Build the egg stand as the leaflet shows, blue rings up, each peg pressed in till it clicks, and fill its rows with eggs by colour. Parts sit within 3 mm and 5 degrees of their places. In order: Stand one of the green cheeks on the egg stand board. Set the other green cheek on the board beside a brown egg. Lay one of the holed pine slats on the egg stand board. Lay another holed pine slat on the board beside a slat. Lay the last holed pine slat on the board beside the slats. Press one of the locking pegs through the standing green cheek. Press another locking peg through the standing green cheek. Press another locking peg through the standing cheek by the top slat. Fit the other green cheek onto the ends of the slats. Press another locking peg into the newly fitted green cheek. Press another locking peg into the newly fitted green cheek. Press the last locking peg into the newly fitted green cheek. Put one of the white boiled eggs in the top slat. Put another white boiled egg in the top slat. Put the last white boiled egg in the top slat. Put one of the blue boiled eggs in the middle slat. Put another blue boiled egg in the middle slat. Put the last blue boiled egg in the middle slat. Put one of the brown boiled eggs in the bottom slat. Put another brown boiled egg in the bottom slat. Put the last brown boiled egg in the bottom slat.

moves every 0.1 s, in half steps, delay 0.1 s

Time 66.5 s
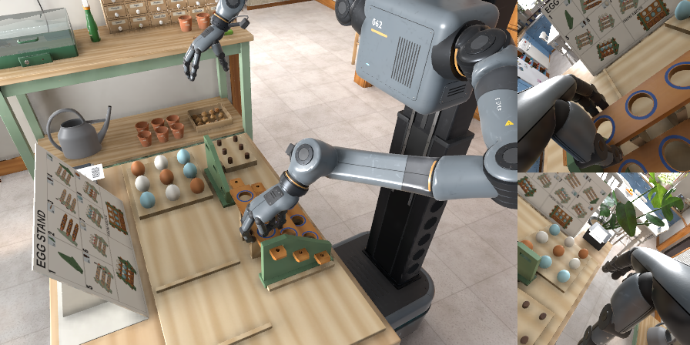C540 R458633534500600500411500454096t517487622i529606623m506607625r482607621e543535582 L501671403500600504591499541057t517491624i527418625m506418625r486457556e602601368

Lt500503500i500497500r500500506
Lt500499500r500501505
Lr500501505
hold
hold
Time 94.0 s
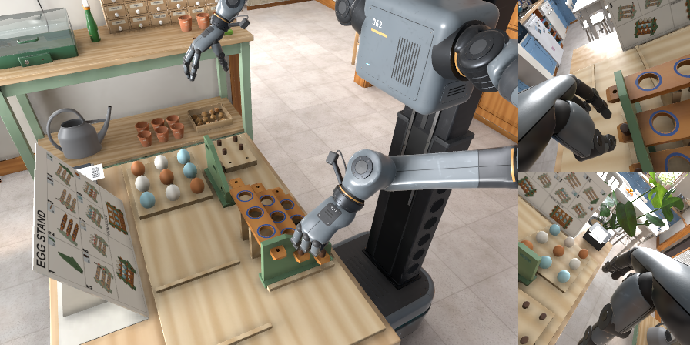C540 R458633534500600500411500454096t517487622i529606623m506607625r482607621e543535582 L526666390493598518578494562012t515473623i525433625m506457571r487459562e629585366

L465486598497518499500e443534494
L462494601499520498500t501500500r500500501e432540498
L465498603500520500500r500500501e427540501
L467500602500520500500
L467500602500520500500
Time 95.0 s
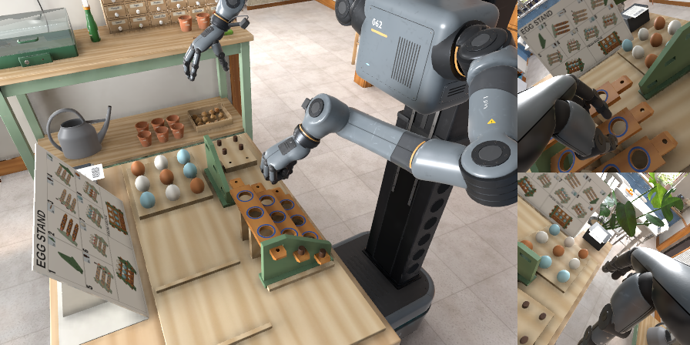C540 R458633534500600500411500454096t517487622i529606623m506607625r482607621e543535582 L509661442500599517595495531013t517474624i525434625m506456575r487460567e592603371

L467500602500520500500e422520549
L467502602500520500500e424516555
L466506600501520502500e427514560
L466510600501520502500e433512565
L466518600500520500500
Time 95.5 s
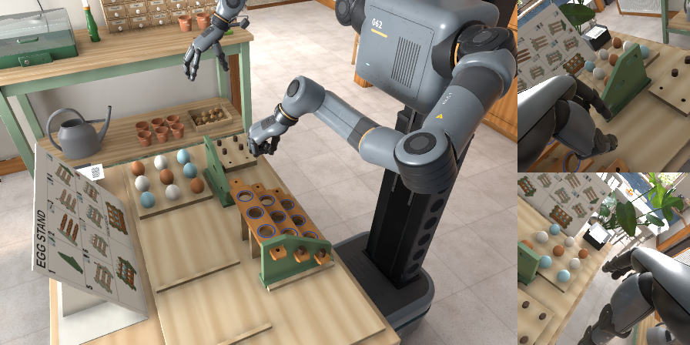C540 R458633534500600500411500454096t517487622i529606623m506607625r482607621e543535582 L500662469503599516599495513013t517474624i525434625m506456575r487460567e571607385

L467524597500520500500
L467532596501518502500
L467536596501518502500e457514580
L470538592501518502500e462508580
L470538586501516502500
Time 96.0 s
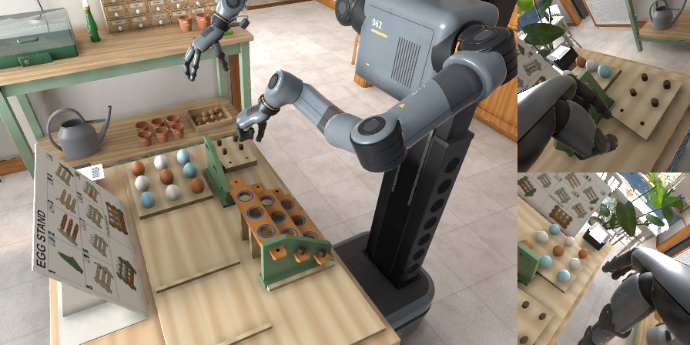C540 R458633534500600500411500454096t517487622i529606623m506607625r482607621e543535582 L491669496506599514600494495013t517474624i525434625m506456575r487460567e556611406

L472536575501514502500
L480536559501512502500
L487534536501508502500
L493534517
L497522505
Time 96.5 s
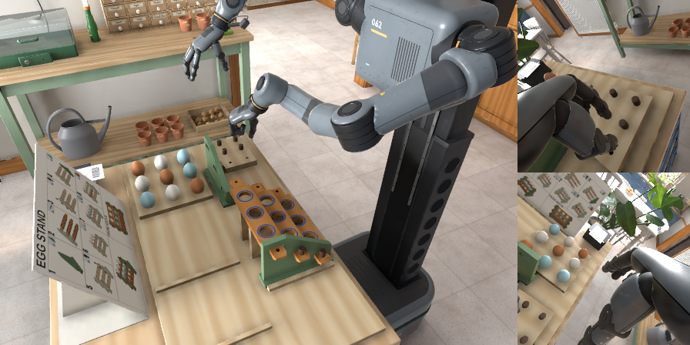C540 R458633534500600500411500454096t517487622i529606623m506607625r482607621e543535582 L485678514508599512598495482013t517474624i525434625m506456575r487460567e551614424

hold
hold
hold
L491516505
L485532511500502500500e494494525
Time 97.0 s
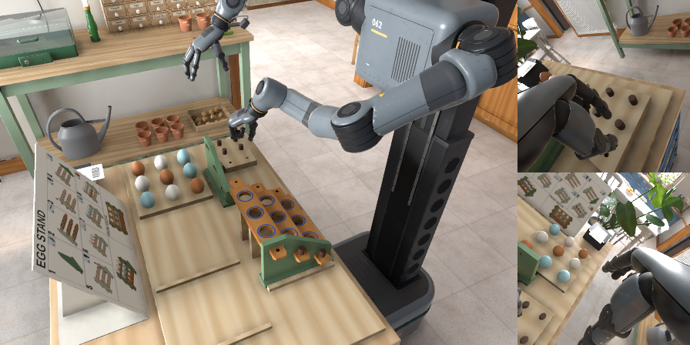C540 R458633534500600500411500454096t517487622i529606623m506607625r482607621e543535582 L485681515507599513598495482013t517474624i525434625m506456575r487460567e551616426

L484538514e489486531
L487536511e494496527
L492532507e503508520
L496526501
L500512500
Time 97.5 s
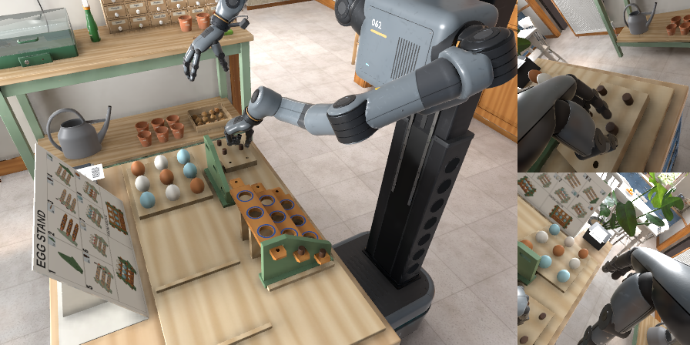C540 R458633534500600500411500454096t517487622i529606623m506607625r482607621e543535582 L482690517508599513598495481013t517474624i525434625m506456575r487460567e550615433

L502504499
hold
hold
Lt500496500i500504500
Lt500494500i499506500
Li499506500
